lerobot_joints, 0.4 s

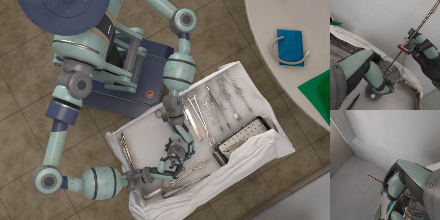R joints 45 95 -72 110 59 45 115, 489 -380 256, 29 93 22, 94 -32 12, 0, tips 18 37 107, 19 53 108, 7 45 63, -10 43 56. L joints 75 -12 -92 75 24 -35 128, 484 -380 123, -15 -85 -51, -98 18 0, 69, tips 15 -3 124, 21 -87 125, 4 -88 125, -12 -86 121. Torso joints 320. Camera 421 -332 1525, -2 8 -100, 97 26 0
{"right_j1.pos": 45.4, "right_j2.pos": 95.3, "right_j3.pos": -71.8, "right_j4.pos": 109.6, "right_j5.pos": 58.6, "right_j6.pos": 44.6, "right_j7.pos": 115.5, "right_grip.pos": 0, "right_thumb_x.pos": 17.8, "right_thumb_y.pos": 37.3, "right_thumb_z.pos": 107.4, "right_index_x.pos": 19.0, "right_index_y.pos": 53.0, "right_index_z.pos": 108.3, "right_middle_x.pos": 6.6, "right_middle_y.pos": 45.2, "right_middle_z.pos": 62.7, "right_ring_x.pos": -9.9, "right_ring_y.pos": 43.1, "right_ring_z.pos": 56.0, "left_j1.pos": 75.1, "left_j2.pos": -12.4, "left_j3.pos": -92.2, "left_j4.pos": 75.0, "left_j5.pos": 24.4, "left_j6.pos": -35.0, "left_j7.pos": 127.7, "left_grip.pos": 72, "left_thumb_x.pos": 14.9, "left_thumb_y.pos": -3.4, "left_thumb_z.pos": 124.1, "left_index_x.pos": 21.4, "left_index_y.pos": -87.3, "left_index_z.pos": 125.1, "left_middle_x.pos": 4.1, "left_middle_y.pos": -88.0, "left_middle_z.pos": 125.4, "left_ring_x.pos": -12.2, "left_ring_y.pos": -86.1, "left_ring_z.pos": 121.3, "t1.pos": 320.5}

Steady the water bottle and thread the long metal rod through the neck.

{"right_j1.pos": 45.5, "right_j2.pos": 95.4, "right_j3.pos": -71.8, "right_j4.pos": 109.7, "right_j5.pos": 58.7, "right_j6.pos": 44.6, "right_j7.pos": 115.5, "right_grip.pos": 11, "right_thumb_x.pos": 17.7, "right_thumb_y.pos": 26.9, "right_thumb_z.pos": 106.9, "right_index_x.pos": 17.9, "right_index_y.pos": 65.7, "right_index_z.pos": 107.4, "right_middle_x.pos": 6.6, "right_middle_y.pos": 43.0, "right_middle_z.pos": 70.1, "right_ring_x.pos": -9.8, "right_ring_y.pos": 41.9, "right_ring_z.pos": 61.4, "left_j1.pos": 75.1, "left_j2.pos": -12.4, "left_j3.pos": -92.2, "left_j4.pos": 75.1, "left_j5.pos": 24.4, "left_j6.pos": -35.0, "left_j7.pos": 127.7, "left_grip.pos": 57, "left_thumb_x.pos": 15.4, "left_thumb_y.pos": -9.8, "left_thumb_z.pos": 124.4, "left_index_x.pos": 21.2, "left_index_y.pos": -84.1, "left_index_z.pos": 125.3, "left_middle_x.pos": 4.2, "left_middle_y.pos": -86.3, "left_middle_z.pos": 125.3, "left_ring_x.pos": -12.1, "left_ring_y.pos": -85.0, "left_ring_z.pos": 121.3, "t1.pos": 320.5}
